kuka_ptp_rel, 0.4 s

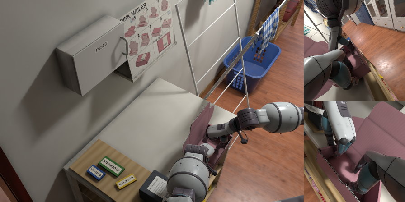R joints 26 37 -41 118 18 -66 29, 550 -97 804, 3 0 -100, 93 38 3, 19, tips 21 31 153, 22 87 155, 9 54 93. L joints 81 44 -104 108 73 -31 -26, 544 35 814, 15 0 -99, -4 100 -1, 0, tips 21 -45 152, 25 -69 153, 9 -56 78. Torso joints 543. Base. Camera 249 825 2094, 41 -55 -73, -80 -60 0

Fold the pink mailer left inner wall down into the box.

R: PTP_REL {A1 0.12, A2 -0.02, A3 0.02, A4 -0.04, A5 0.07, A6 -0.03, A7 -0.04}
R: GRIP(24.9)
L: PTP_REL {A1 -0.56, A2 -0.33, A3 -0.05, A4 -0.72, A5 -0.16, A6 0.42, A7 -0.36}
L: SET_thumb({thumb_x 0.0, thumb_y 3.4, thumb_z 2.0})
L: SET_index({index_x 0.2, index_y -1.1, index_z 1.1})
